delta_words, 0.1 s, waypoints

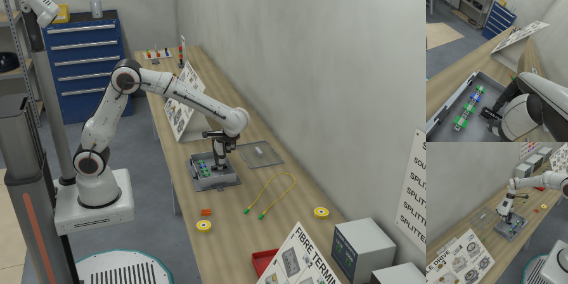R -7 914 1466, -6 100 -2, -23 0 97, 9, tips 22 45 177, 23 86 179, 9 64 89, -14 61 79, -31 59 72. Base. Camera 952, -2 48 88, 100 4 0

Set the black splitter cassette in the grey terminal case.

R up 10 away 1 ccw 1 open 10t500492500i499509500m500499506r500498505l501498503 B500500500
